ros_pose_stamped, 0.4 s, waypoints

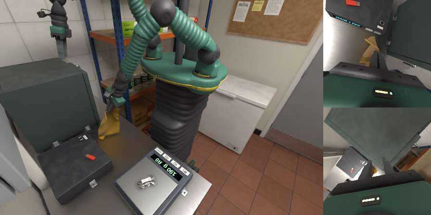R 535 -405 501, 17 -13 -98, -60 -80 0, 36. L 473 -148 230, 24 -41 -88, 0 -91 42, 3. Base. Camera 779 517 742, -62 -53 -58, -67 74 4
right_pose: {position: {x: 0.5351, y: -0.4045, z: 0.5014}, orientation: {x: 0.943, y: -0.315, z: 0.103, w: 0.035}}
right_gripper: {position: 0.0357}
left_pose: {position: {x: 0.4725, y: -0.1477, z: 0.2301}, orientation: {x: 0.969, y: 0.024, z: 0.116, w: 0.216}}
left_gripper: {position: 0.0027}
base: {forward: 0.0000, left: 0.0000, turn_left: 0.000}

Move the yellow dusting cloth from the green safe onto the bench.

right_pose: {position: {x: 0.5245, y: -0.3627, z: 0.4951}, orientation: {x: 0.989, y: -0.109, z: 0.098, w: 0.014}}
right_gripper: {position: 0.0386}
left_pose: {position: {x: 0.4734, y: -0.0533, z: 0.1315}, orientation: {x: 0.969, y: 0.024, z: 0.116, w: 0.216}}
left_gripper: {position: 0.0001}
base: {forward: 0.0001, left: 0.0000, turn_left: 0.000}
